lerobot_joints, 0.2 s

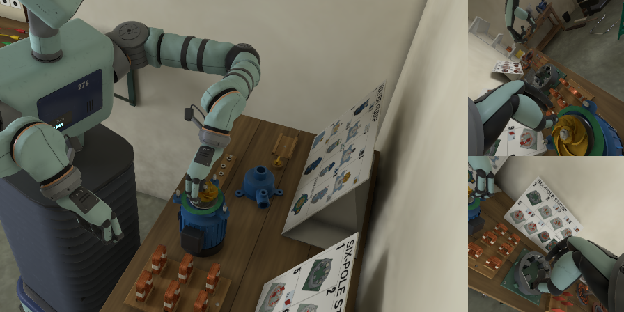R joints 97 88 -63 121 111 -90 79, 478 -239 265, 0 -1 -100, 99 14 0, 11, tips 14 23 91, 14 56 91, 6 36 62. L joints 91 46 -58 96 118 -78 18, 501 0 203, 0 0 -100, -29 96 0, 16, tips 13 -24 104, 18 -52 105, 4 -54 105. Torso joints 229. Base. Camera 932 -545 938, -40 63 -67, 80 59 8
{"right_j1.pos": 97.0, "right_j2.pos": 87.7, "right_j3.pos": -62.6, "right_j4.pos": 121.3, "right_j5.pos": 111.4, "right_j6.pos": -89.6, "right_j7.pos": 78.7, "right_grip.pos": 13, "right_thumb_x.pos": 13.9, "right_thumb_y.pos": 22.7, "right_thumb_z.pos": 90.6, "right_index_x.pos": 14.4, "right_index_y.pos": 55.8, "right_index_z.pos": 91.5, "right_middle_x.pos": 5.6, "right_middle_y.pos": 36.1, "right_middle_z.pos": 62.4, "left_j1.pos": 91.0, "left_j2.pos": 46.1, "left_j3.pos": -58.2, "left_j4.pos": 96.0, "left_j5.pos": 117.6, "left_j6.pos": -78.2, "left_j7.pos": 17.8, "left_grip.pos": 19, "left_thumb_x.pos": 12.8, "left_thumb_y.pos": -24.5, "left_thumb_z.pos": 103.9, "left_index_x.pos": 17.8, "left_index_y.pos": -51.6, "left_index_z.pos": 104.9, "left_middle_x.pos": 3.6, "left_middle_y.pos": -53.9, "left_middle_z.pos": 104.6, "t1.pos": 228.9, "forward.pos": 0.0, "left.pos": 0.0, "turn_left.pos": 0.0}

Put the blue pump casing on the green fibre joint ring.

{"right_j1.pos": 97.0, "right_j2.pos": 87.7, "right_j3.pos": -62.6, "right_j4.pos": 121.3, "right_j5.pos": 111.4, "right_j6.pos": -89.6, "right_j7.pos": 78.6, "right_grip.pos": 14, "right_thumb_x.pos": 13.3, "right_thumb_y.pos": 22.5, "right_thumb_z.pos": 90.6, "right_index_x.pos": 14.4, "right_index_y.pos": 56.5, "right_index_z.pos": 91.7, "right_middle_x.pos": 5.6, "right_middle_y.pos": 36.1, "right_middle_z.pos": 62.6, "left_j1.pos": 91.5, "left_j2.pos": 46.8, "left_j3.pos": -57.7, "left_j4.pos": 95.8, "left_j5.pos": 118.8, "left_j6.pos": -78.9, "left_j7.pos": 17.6, "left_grip.pos": 20, "left_thumb_x.pos": 12.8, "left_thumb_y.pos": -23.5, "left_thumb_z.pos": 103.9, "left_index_x.pos": 17.8, "left_index_y.pos": -53.6, "left_index_z.pos": 104.9, "left_middle_x.pos": 3.6, "left_middle_y.pos": -54.9, "left_middle_z.pos": 104.6, "t1.pos": 229.0, "forward.pos": -0.1, "left.pos": -0.1, "turn_left.pos": 0.0}
